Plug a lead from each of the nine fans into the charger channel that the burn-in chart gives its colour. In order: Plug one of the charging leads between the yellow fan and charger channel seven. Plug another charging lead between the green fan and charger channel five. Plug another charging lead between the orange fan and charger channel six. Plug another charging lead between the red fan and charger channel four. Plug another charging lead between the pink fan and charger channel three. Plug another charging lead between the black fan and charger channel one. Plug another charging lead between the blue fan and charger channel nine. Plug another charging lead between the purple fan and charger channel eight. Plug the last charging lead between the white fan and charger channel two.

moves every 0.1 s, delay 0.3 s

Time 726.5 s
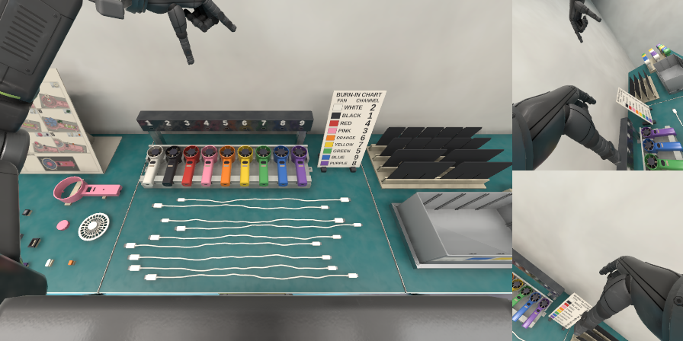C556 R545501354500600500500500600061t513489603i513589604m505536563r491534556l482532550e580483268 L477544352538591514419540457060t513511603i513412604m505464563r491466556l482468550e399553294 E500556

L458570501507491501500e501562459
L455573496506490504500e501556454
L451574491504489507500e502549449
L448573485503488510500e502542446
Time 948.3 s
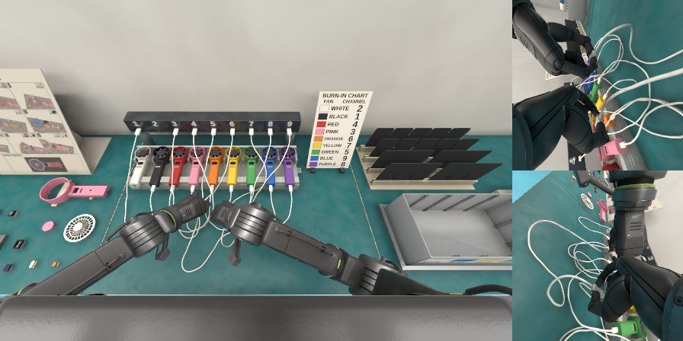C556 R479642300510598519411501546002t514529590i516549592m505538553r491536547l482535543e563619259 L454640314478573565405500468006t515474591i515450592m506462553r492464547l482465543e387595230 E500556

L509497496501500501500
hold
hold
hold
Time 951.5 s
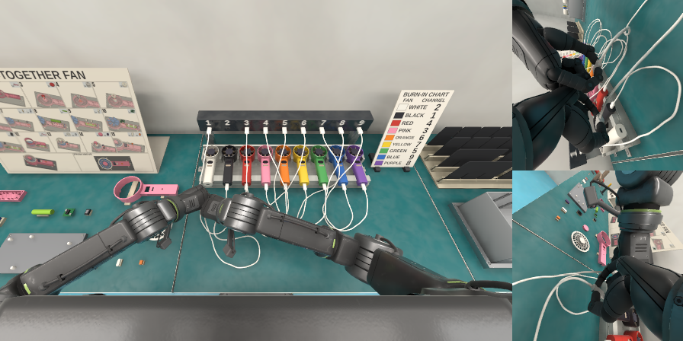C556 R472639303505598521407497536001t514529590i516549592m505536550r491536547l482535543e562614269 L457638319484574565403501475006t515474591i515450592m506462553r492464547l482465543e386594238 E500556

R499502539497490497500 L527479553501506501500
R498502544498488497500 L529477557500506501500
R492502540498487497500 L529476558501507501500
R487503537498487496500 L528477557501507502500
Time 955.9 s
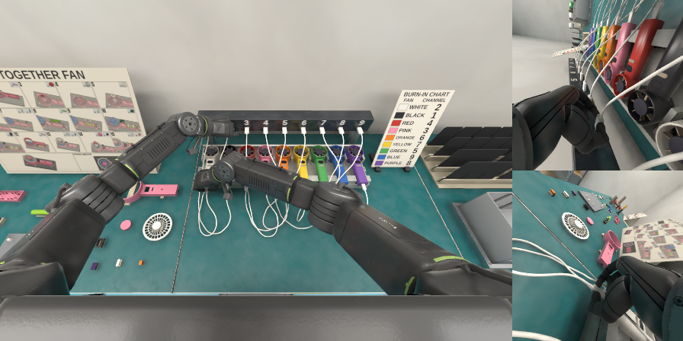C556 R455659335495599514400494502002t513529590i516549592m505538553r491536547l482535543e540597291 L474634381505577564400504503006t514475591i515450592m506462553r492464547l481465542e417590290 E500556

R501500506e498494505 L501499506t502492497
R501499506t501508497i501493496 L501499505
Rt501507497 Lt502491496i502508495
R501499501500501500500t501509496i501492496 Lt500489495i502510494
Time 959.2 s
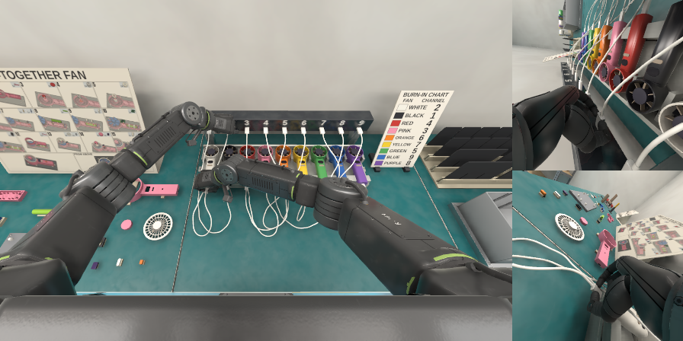C556 R455659336491599512401489509002t515528591i515549592m505538552r491536547l482535543e543595294 L474634386503578563401495511005t518474590i516450592m506462553r492464547l481465542e423587296 E500556

L501500499t500501500i500499500
L501499498t500501500
Lt500502500i500498500
Lt500503500i500498500
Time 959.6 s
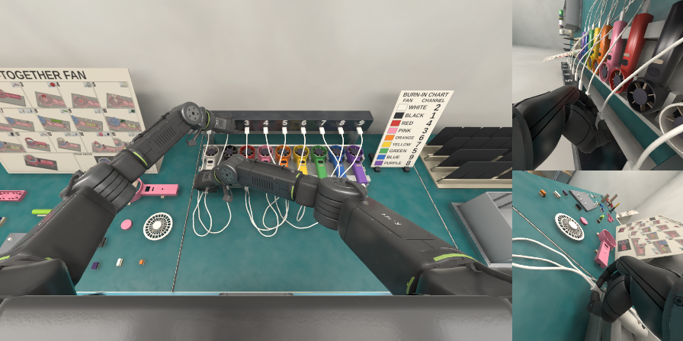C556 R455659336491599512401489509002t515528591i515549592m505538552r491536547l482535543e543595294 L474634386503578563401495511006t518474590i515450592m506462553r492464547l481465542e423587296 E500556

Lt499506501i500494500m500500501r500501501l500500501
Lt497504500i499494500m500501504r500501504l500501503
Lt497501500i499496500m500500505r500501503l501503504
Lt497498500m500500505r500501506l500501503
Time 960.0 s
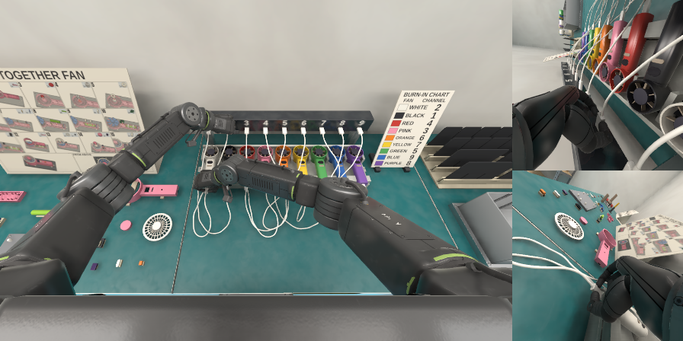C556 R455659335490599512401489509002t515528591i515549592m505538552r491536547l482535543e543595293 L474634385503578563401495511009t518477590i516448592m506462553r492464547l481465542e422587294 E500556

Lm499500505r500501504l500500502
R501499499503499500500 Lr500501504l500500501
R501498499508497499500 Lm500501503r500500502l501500501
R501498499512496498500 Ll501500501
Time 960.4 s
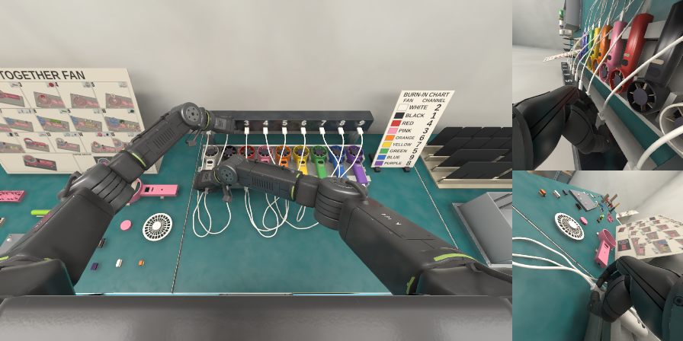C556 R455659335491599512401489509002t515528591i515549592m505538552r491536547l482535543e543595293 L474634385503578563401495511015t516480590i515443592m506462557r492465550l482467546e422587295 E500556

R501497499514495497500 Ll500500501
R501498499512496497500 Ll500500501
Ll500500501
Ll500500501
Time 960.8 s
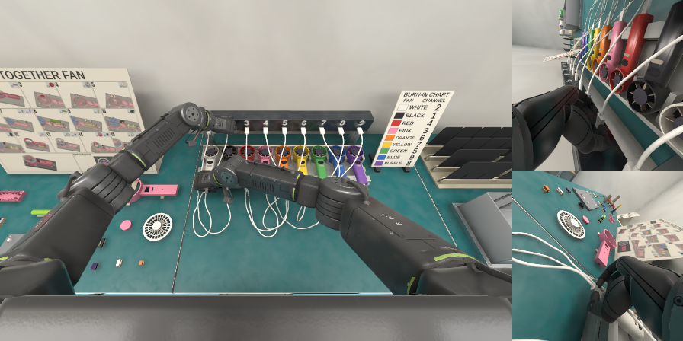C556 R455659335491598519401490506002t515528591i515549592m505538552r491536547l482535543e544595293 L474634385503578563401495511013t514478591i515443592m505463562r492466555l482467547e422587294 E500556

Ll500500501
hold
Ll501500501
L501499498
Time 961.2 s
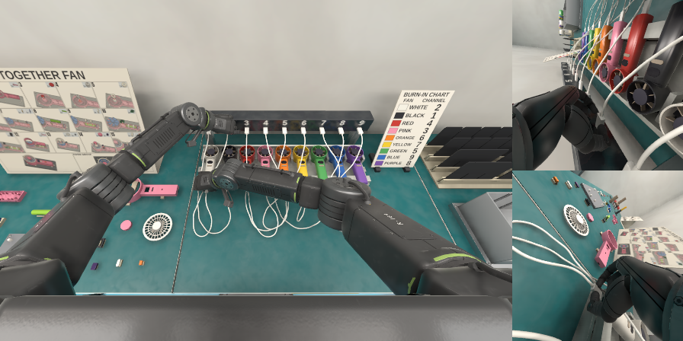C556 R455658336493595529400492501002t515528591i515549592m505538552r491536547l482535543e545595293 L474634385503578563401495511013t514478591i515443592m505464562r492466555l482467549e422587295 E500556

R501499499
R501499501
R501499505
R501499506
hold
Rt500510495i502490494m500500501
Rt500512494i502489493
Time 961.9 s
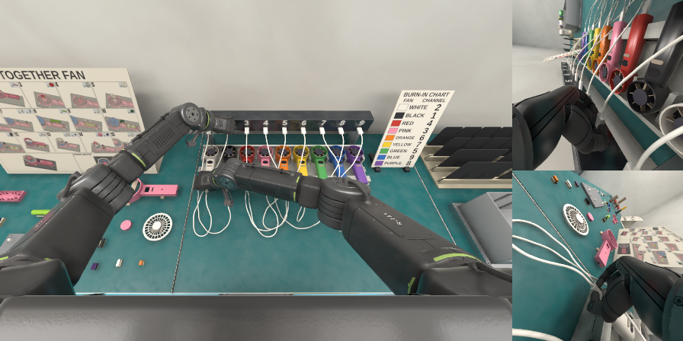C556 R455659337493595529400492501002t515528591i515549592m505538552r491536547l482535543e544595293 L474634385503578563401495511013t514478591i515443592m505464562r492466555l482467550e422587294 E500556

Rt501513493i503488492
Rt501515492i502486491
R501499501t501516491i500486491
R501500503501499500500t501517490i503485490
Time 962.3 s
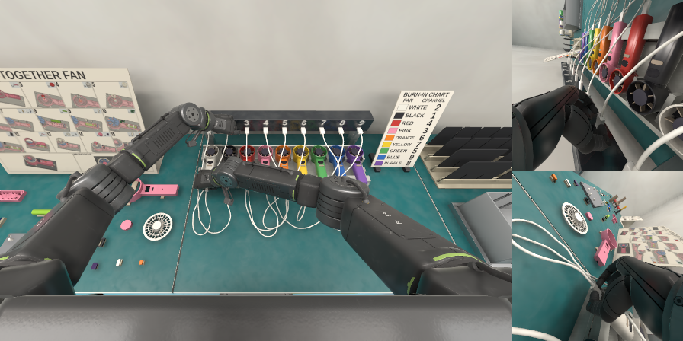C556 R455658338493595529400492501002t516528591i515548592m505538552r491536547l482535543e544594294 L474634385503578563401495511013t514478591i515443592m505464562r492466555l482467550e422587295 E500556

R501500504501497500500
R501500504
hold
hold
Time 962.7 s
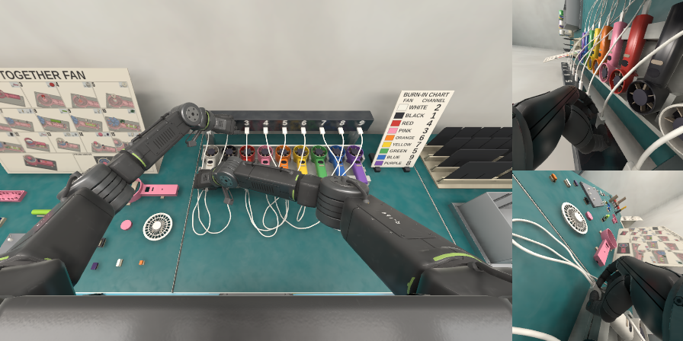C556 R455658338493595529400492501002t516528591i516548592m505538553r491536547l482535543e544594294 L474634385503578563401495511013t514478591i515443592m505464562r492466555l482467550e422587295 E500556

hold
R502501504500498495500t500520488i503483488
R502501506500496491500t501522486i504481486
R502501506500496492500i504480486
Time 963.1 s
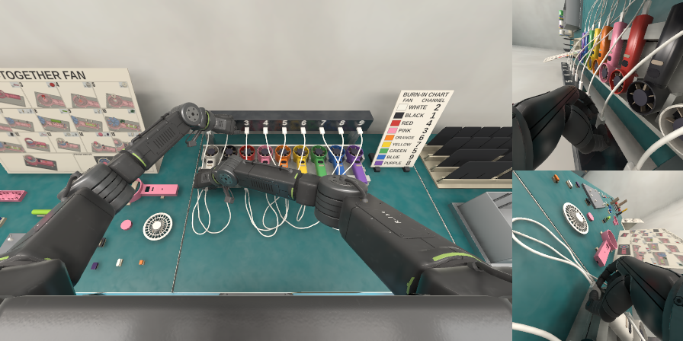C556 R455659339492595529400492498002t517528590i516548592m505538553r491536547l482535543e543594294 L474634385503578563401495511013t514478591i515443592m505464562r492466555l482467550e422587295 E500556

R502500505
hold
hold
R503499505500497498500
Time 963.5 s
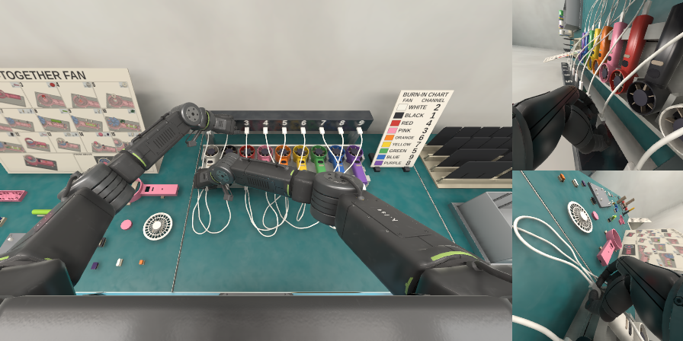C556 R455659340498596529400500495002t518528591i516548592m505538553r491536547l482535543e540592296 L474634386503578563401495511013t514478591i515443592m505464562r492466555l482467550e422587296 E500556

R502499507500494497500 L501500500
R502499507500494498500
hold
hold
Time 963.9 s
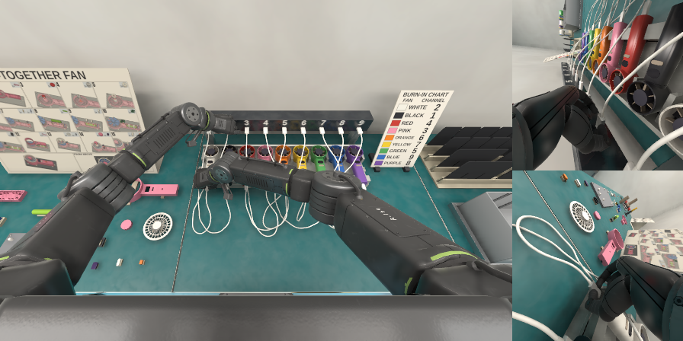C556 R455659340499596529400501494002t518529591i516548592m505538553r491536547l482535543e539591296 L474634386503578563401495511013t514478591i515443592m505464562r492466555l482467550e422587296 E500556

hold
hold
R502499502t500520488i504482487
R502499501t498511494i502491493m500499504r501498502l500500502
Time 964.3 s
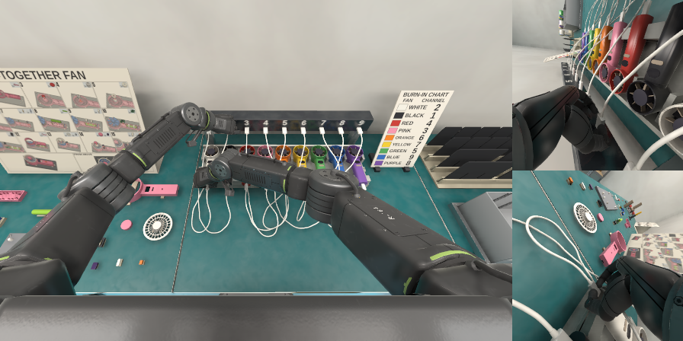C556 R455659341499596529401503488002t519529591i515549592m505538553r491536547l482535543e537591296 L474634386503578563401495511013t514478591i515443592m505464562r492466555l482467550e422587295 E500556

R502499500t496499499i500502498m500498507r500498505l501497504
Rt496494501i499506500m500500506r500499505l501497505
R501499499t495493501i499507500m500500506r500500503l501499505
Rt497495500i499506501m500501506r500500502l500500503
Rt499499499r500500502
